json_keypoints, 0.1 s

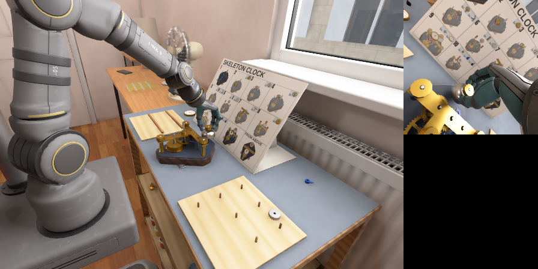R 478 122 90, -1 -1 -100, 100 4 -1, 29, tips 13 19 104, 20 60 105, 6 60 105. Base. Camera 154 -435 428, 41 76 -50, 88 -47 1
{"arm": {"points": [479.7, 123.1, 209.6, 453.7, 121.5, 89.9, 502.9, 123.5, 89.3], "thumb": [12.7, 18.5, 104.3], "index": [19.9, 60.2, 105.2], "middle": [5.7, 60.4, 105.4]}, "base": [0.0, 0.0, 0.000]}

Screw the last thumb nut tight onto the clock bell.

{"arm": {"points": [479.9, 121.0, 210.3, 456.6, 112.2, 90.4, 502.5, 128.8, 90.3], "thumb": [12.7, 19.0, 104.3], "index": [19.9, 60.4, 105.2], "middle": [5.8, 60.4, 105.4]}}
